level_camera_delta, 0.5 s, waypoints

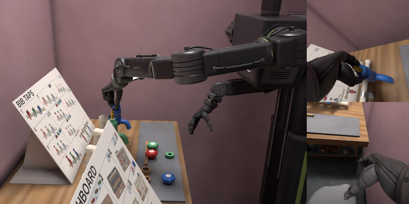R 230 595 1327, 8 84 -53, -88 31 36, 81, tips 13 -10 103, 18 89 104, 3 90 105, -11 90 102, -24 88 86. L -140 431 1177, -1 100 0, 65 1 -76, 17, tips 7 -24 103, 19 -57 105, 5 -51 104, -8 -36 47, -18 -35 43. Camera 570, 1 33 94, 100 -3 0

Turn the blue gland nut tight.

R501500501500500500500 L505499504500501499503t500501500i500498500m500498500r500500500l500500500
